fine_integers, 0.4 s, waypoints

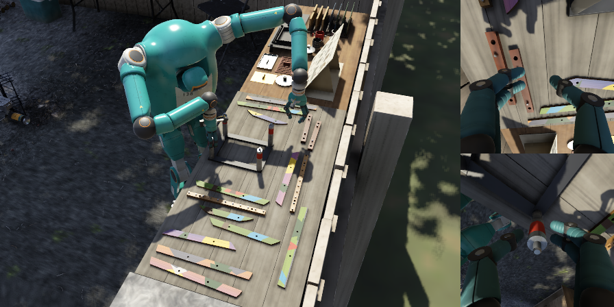R 329 -47 832, -1 -3 -100, 96 -29 0, 40, tips 0 -29 145, 12 27 146, -12 28 147. L 435 377 842, 1 -1 -100, -89 -45 0, 37, tips 0 28 146, 12 -26 146, -12 -26 146. Base. Camera 1601 -770 2134, -61 40 -69, 56 83 -2
32942,-4687,83245,25116,18556,-342,3977,0,-2931,14498,1151,2747,14627,-1152,2764,14652,43451,37654,84247,26732,-16435,187,3659,0,2753,14559,1152,-2632,14637,-1151,-2601,14638,0,0,0

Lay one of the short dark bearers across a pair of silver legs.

32899,-4675,83153,25122,18555,-373,3972,0,-2907,14495,1152,2726,14610,-1152,2755,14644,44122,44537,77287,28055,-14077,-22,3715,0,2752,14496,1152,-2698,14642,-1152,-2635,14645,0,-18,1
